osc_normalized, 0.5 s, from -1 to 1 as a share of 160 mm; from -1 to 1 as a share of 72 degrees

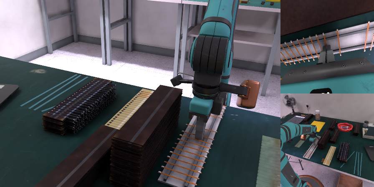R 525 22 23, 0 0 -100, -100 6 0, 2. Camera 1165 100 470, -82 -33 -47, -37 93 1

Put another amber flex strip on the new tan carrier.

[-0.042, 0.015, 0.075, 0.000, 0.002, 0.000, 1.00]
